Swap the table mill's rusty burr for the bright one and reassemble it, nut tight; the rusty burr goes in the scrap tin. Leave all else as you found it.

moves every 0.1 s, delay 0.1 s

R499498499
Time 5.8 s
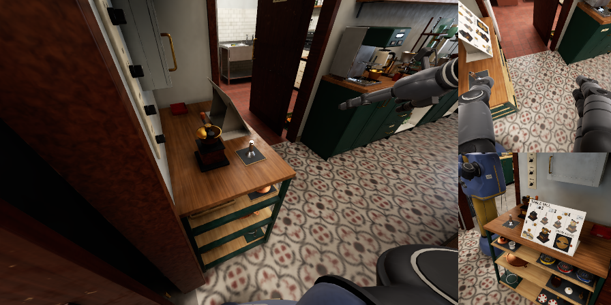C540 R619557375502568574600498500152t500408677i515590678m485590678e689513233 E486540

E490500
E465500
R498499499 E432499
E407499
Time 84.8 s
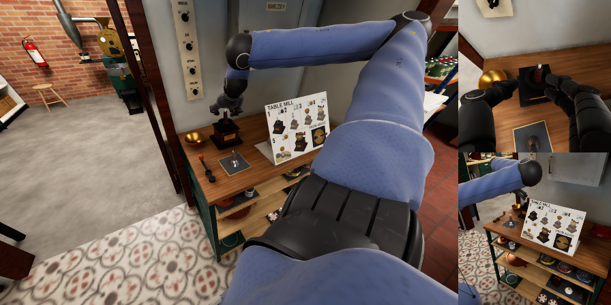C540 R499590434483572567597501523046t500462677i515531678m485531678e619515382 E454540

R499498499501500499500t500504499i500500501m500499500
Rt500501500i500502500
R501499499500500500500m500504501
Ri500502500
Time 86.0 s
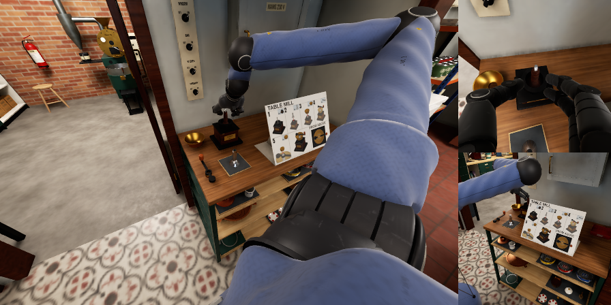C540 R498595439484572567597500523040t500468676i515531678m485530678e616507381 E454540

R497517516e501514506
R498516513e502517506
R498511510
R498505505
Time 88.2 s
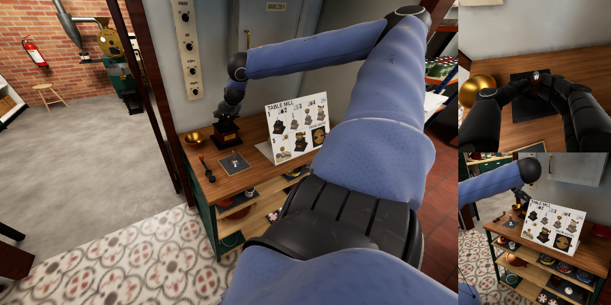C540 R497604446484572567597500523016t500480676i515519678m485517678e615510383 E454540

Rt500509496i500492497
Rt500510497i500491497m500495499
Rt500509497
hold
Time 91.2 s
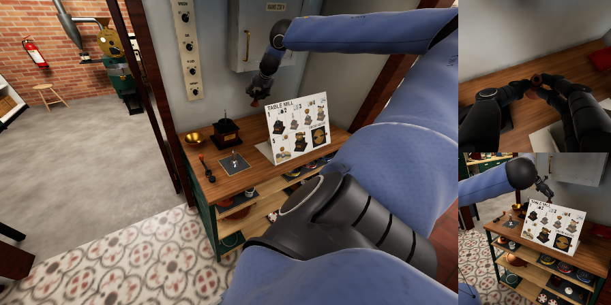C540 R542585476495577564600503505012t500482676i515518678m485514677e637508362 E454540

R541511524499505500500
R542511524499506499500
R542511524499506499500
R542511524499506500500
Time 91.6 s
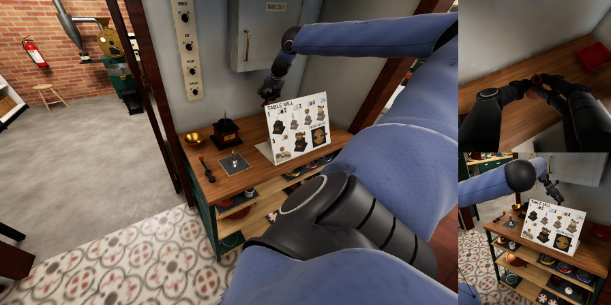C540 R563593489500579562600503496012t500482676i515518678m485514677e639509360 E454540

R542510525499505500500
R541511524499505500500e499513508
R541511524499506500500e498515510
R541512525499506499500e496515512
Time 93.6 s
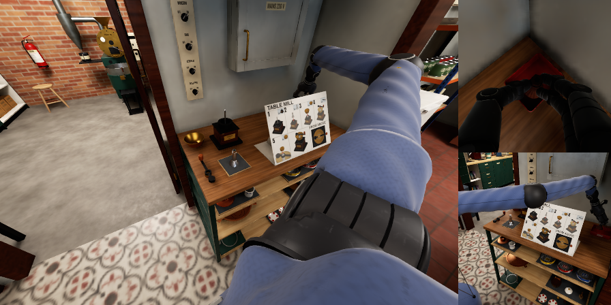C540 R633616534518585549594500466012t500482676i515518678m485514677e626535382 E454540

R501496497
hold
hold
hold
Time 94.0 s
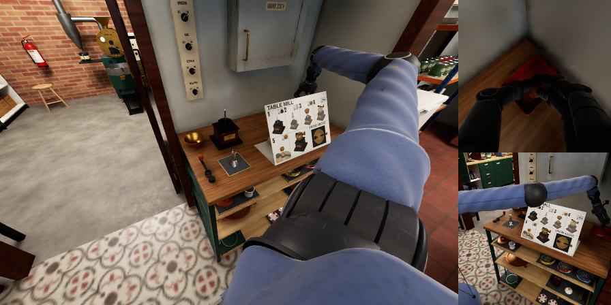C540 R634616535518585550594500466012t500482676i515518678m485514677e626535382 E454540

R500499498500501500500
R500501501499501501500
R500502502e479489515
R500504502498500500500e476490515
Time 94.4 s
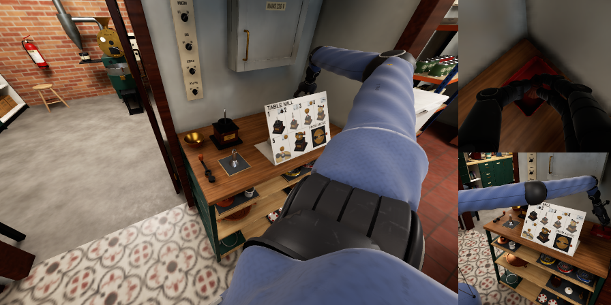C540 R634618536518586548594500465012t500482676i515518678m485514677e621532385 E454540

R499507502498500500500e474493517
R499512501498500501500e474497518
R500513499497500501500e476502516
R500513497e481506515
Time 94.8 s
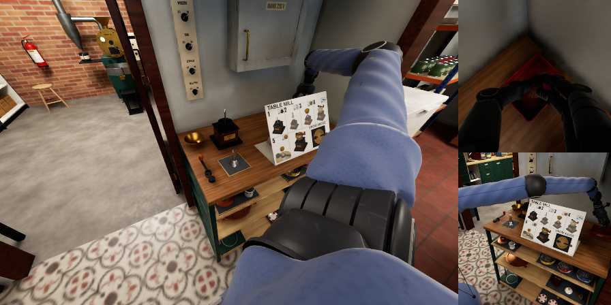C540 R634623538517588545594499465012t500482676i515518678m485514677e615529389 E454540

R500511497499500500500e485507512
R501507496e490509509
R500503496
hold
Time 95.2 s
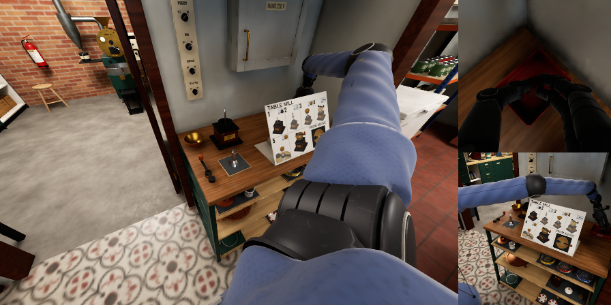C540 R633629538517589543594499465011t500482676i515517678m485514677e611530391 E454540

hold
Rt500509497
R501499498t500504498i500496498m500497499
Rt500499500i500501500m500501500
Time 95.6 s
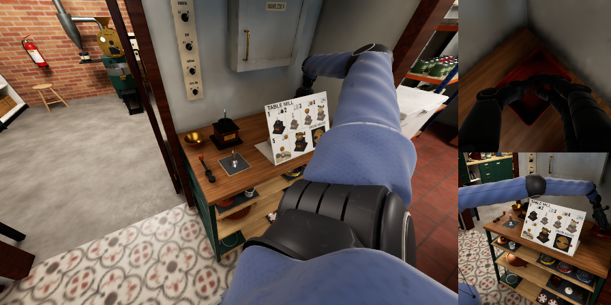C540 R634629538517589543594499465011t500482676i515517678m485514677e611530391 E454540

R500498497t500498500i500502500m500502500
Rt500497500i500503500m500503500
Rt500496500i500504500m500504500
Rt500492500i500509500m500510500
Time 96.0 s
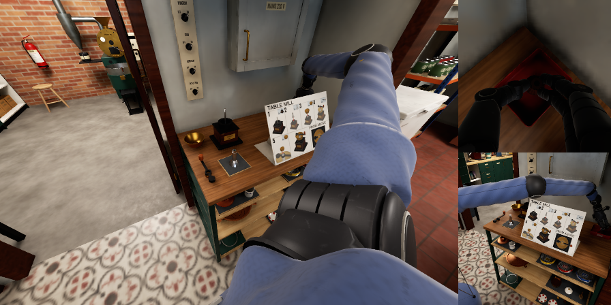C540 R634629538517589543594499465017t500479676i515520678m485517677e611530391 E454540

Rt500490500i500511500m500512501
Ri500508500m500510501
Rm500506501
Rt500498500
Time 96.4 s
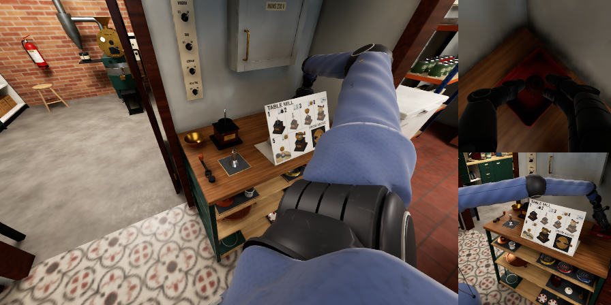C540 R634629538517589543594499465037t500469676i515530678m485528678e611530391 E454540

hold
Rm500501500
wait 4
R500497495
hold
hold
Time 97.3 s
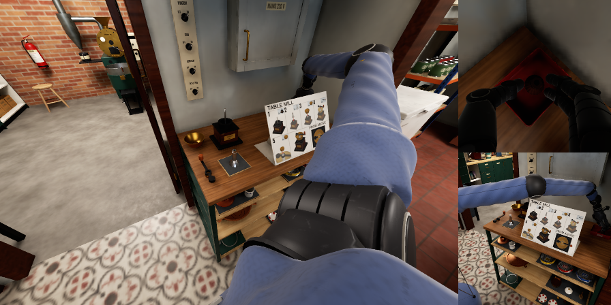C540 R634629538517589543594499465040t500468676i515530678m485530678e611530391 E454540

hold
R497492492
R495486487
R495483484e510502495
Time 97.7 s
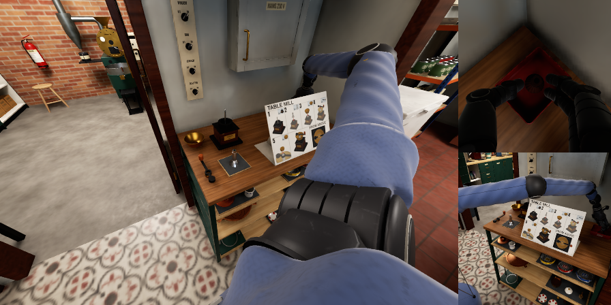C540 R633627536517588543594499465040t500468676i515530678m485530678e615529388 E454540

R495483484499500501500e509504494
R495485485
R493478485499499500500
R491466485499499500500
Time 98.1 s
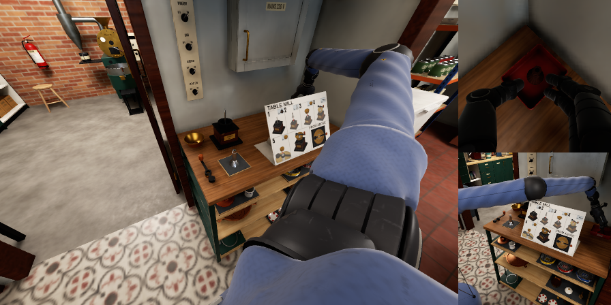C540 R630620531517589543594499466040t500468676i515530678m485530678e621529384 E454540

R487460483498499500500
R482464479e495471496
R479470476497499501500e495468493
R477468472497499501500
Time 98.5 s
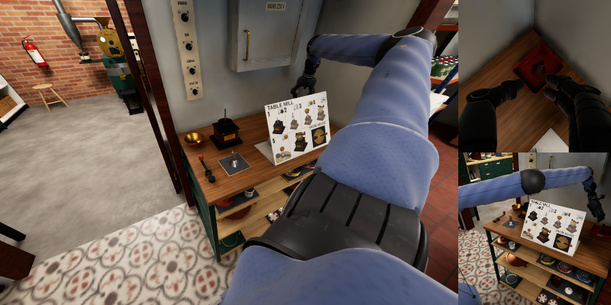C540 R623605523516590541594498467040t500468676i515530678m485530678e623516379 E454540

R474465470496499501500
R472463469496498501500
R470462468496498501500
R471462468496498501500e491468491
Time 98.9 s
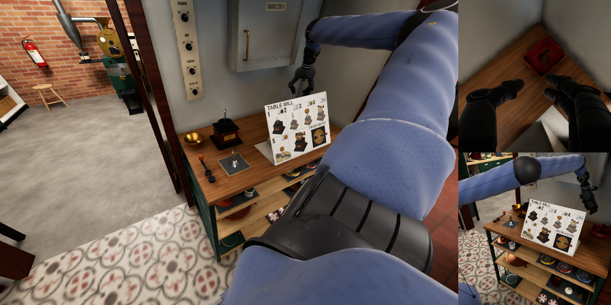C540 R612590510514592537595498469040t500468676i515530678m485530678e626505371 E454540

R471463468495498501500e488465490
R469465467496498501500e489467489
R467468466496498501500e487466487
R466472464496498501500e486465486
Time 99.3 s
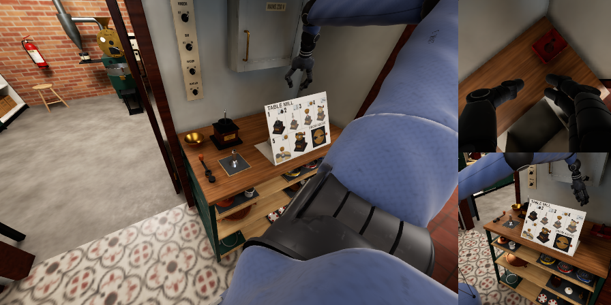C540 R599576496513593533596496472040t500468676i515530678m485530678e623488363 E454540

R465476463496498502500e486466485
R463480462496498502500e489474487
R463484461496498501500
R462489461496498501500e490479489
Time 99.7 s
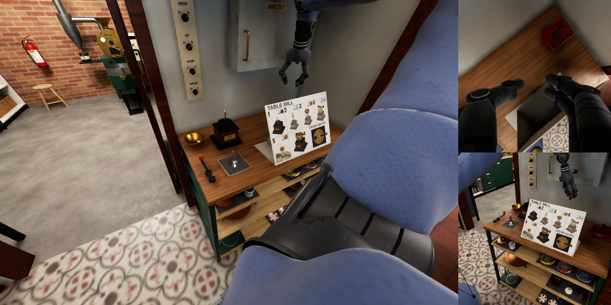C540 R584568480512595529597496474040t500468676i515530678m485530678e620475355 E454540

R461492460496498502500e488477488
R460494459495498502500
R461497460496498502500
R461498460496498502500
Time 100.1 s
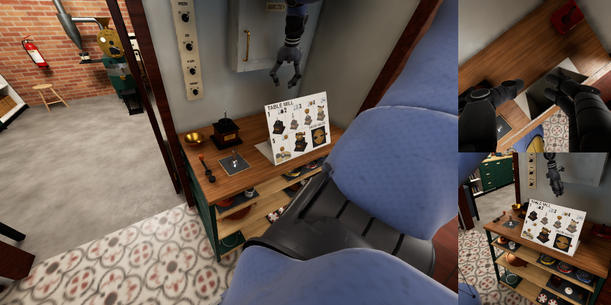C540 R568566463510596525597496477040t500468676i515530678m485530678e618467348 E454540

R462499460496498502500
R460498460496498501500
R460498460496498501500
R460498459496498502500
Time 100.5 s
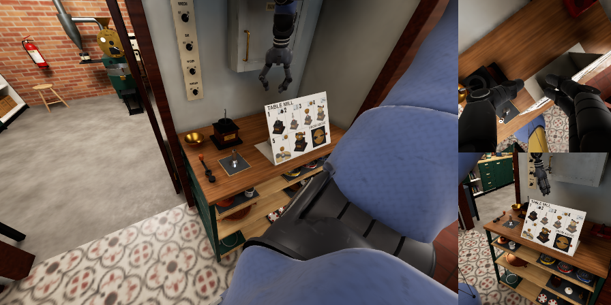C540 R552566445508598521598496480040t500468676i515530678m485530678e616463345 E454540

R461498459495498502500
R461498459495498502500
R460498460496498502500
R460499460496498502500
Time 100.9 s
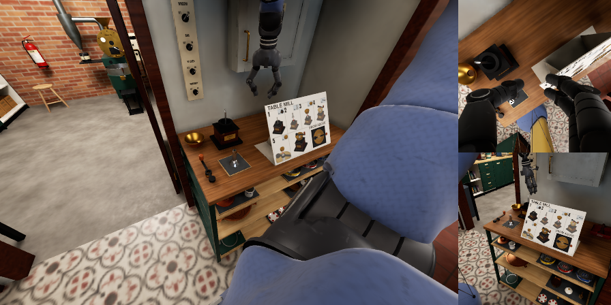C540 R538566430506598516598496482040t500468676i515530678m485530678e615462344 E454540

R461499460496498502500
R461502460496498502500
R461506460496498502500
R464515462496498502500
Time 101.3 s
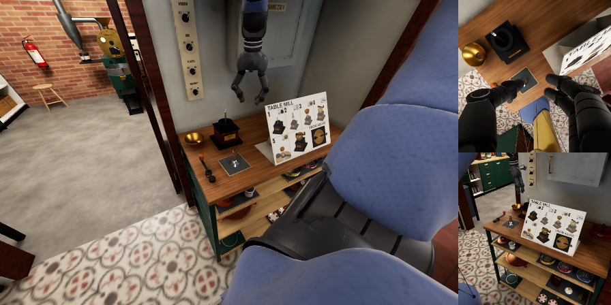C540 R520568411505599511599497485040t500468676i515530678m485530678e610459346 E454540

R467524466496498502500e494515525
R472535472496498502500e496525534
R479544480496498502500
R486550487496498502500
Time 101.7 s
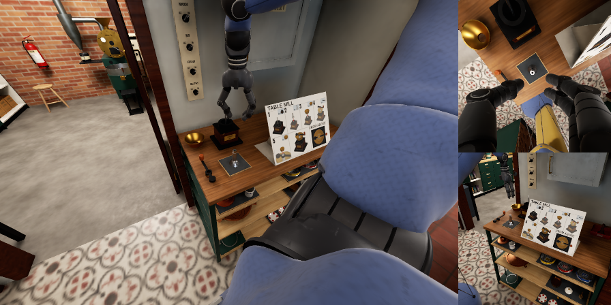C540 R509580400503600507599498487040t500468676i515530678m485530678e607463354 E454540

R492552492496498502500
R496551496497498502500
R499549498497498502500
R500539498
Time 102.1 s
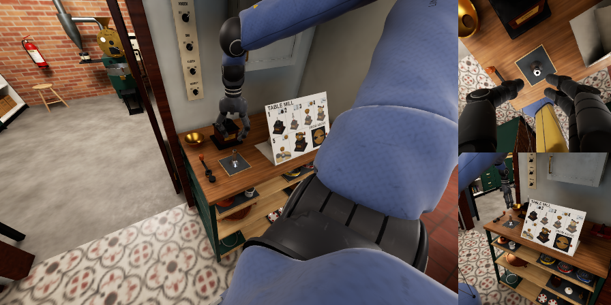C540 R506603397501600502599499490040t500468676i515530678m485530678e604473367 E454540

R500527499499499501500
R499513499
R500504498
hold
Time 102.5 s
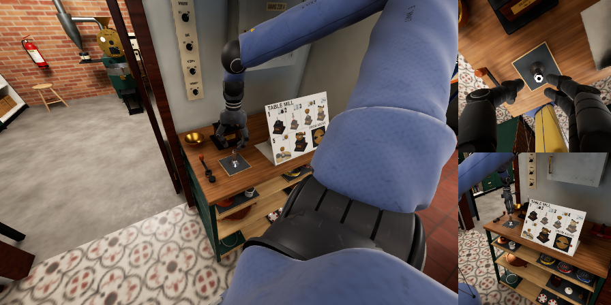C540 R506614397500600500600500491040t500468676i515530678m485530678e603481373 E454540

hold
hold
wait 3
R500499500
hold
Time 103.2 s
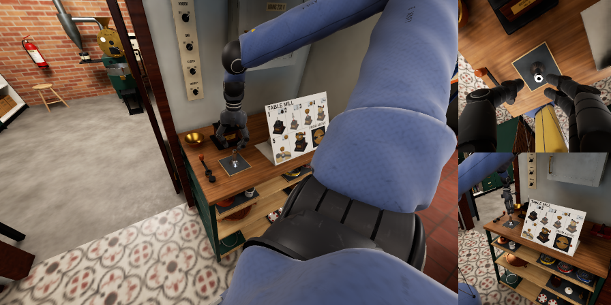C540 R506614397500600500600500491040t500468676i515530678m485530678e603481374 E454540

hold
hold
R502507499
R504517499
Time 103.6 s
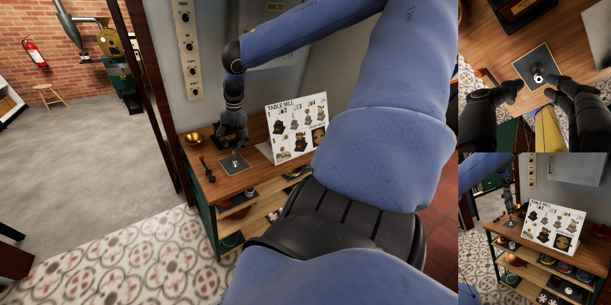C540 R506614397500600500600500491040t500468676i515530678m485530678e603482374 E454540

R505525500
R504529500
R502526499
R500518498
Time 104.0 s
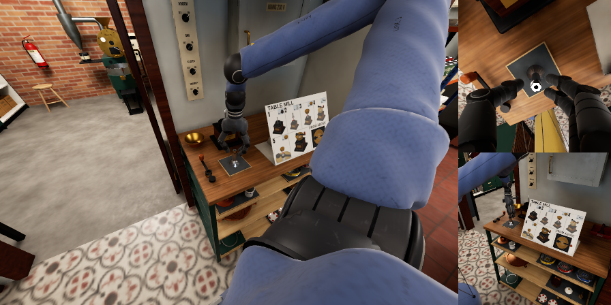C540 R508626397500600500600500491040t500468676i515530678m485530678e602488379 E454540

R500508498
R500501498
hold
hold
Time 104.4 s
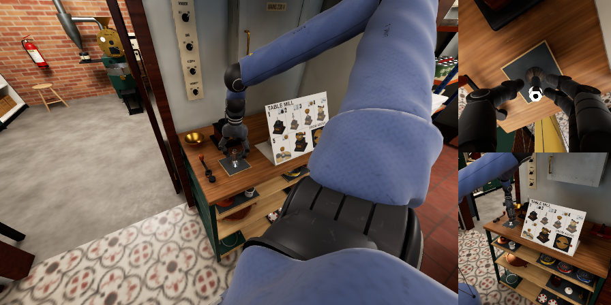C540 R508630397500600500600500491040t500468676i515530678m485530678e602489380 E454540

hold
R499499498t500504500i500496500m500496500
R499499496t500511500i500488500m500488500
Rt500511500
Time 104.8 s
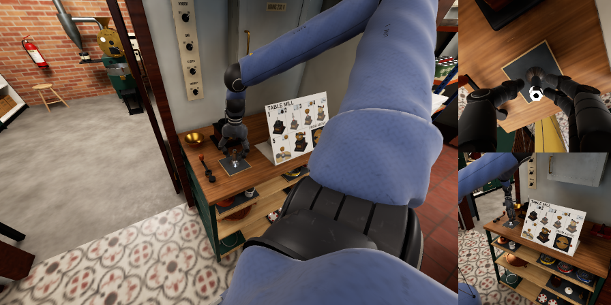C540 R508630397500600500600500491031t500472676i515526678m485526678e602489380 E454540

Rt500511500i500488500m500488500
Rt500502500i500498500m500498500
Rt500507498i500495498m500495498
Rt500511495i500491496m500492496
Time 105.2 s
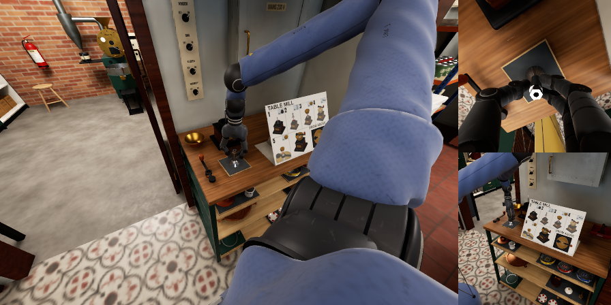C540 R508630397500600500600500491014t500481676i515518678m485517678e602489380 E454540

Rt500508497i500494498m500494498
Rt500504498m500497499
Rt500506498i500495499m500496499
Rt500508497i500493498m500494498
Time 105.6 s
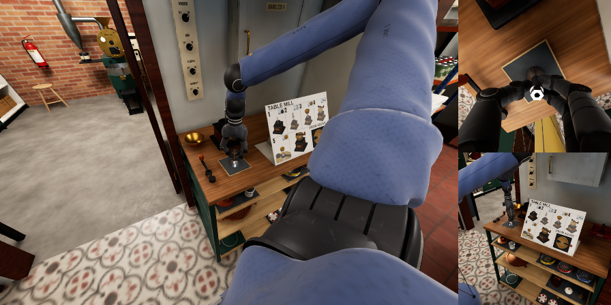C540 R508630397500600500600500491010t500483675i515516677m485515677e602489380 E454540

Ri500494498
R500497498t500509497i500493498m500493498
hold
R500496499
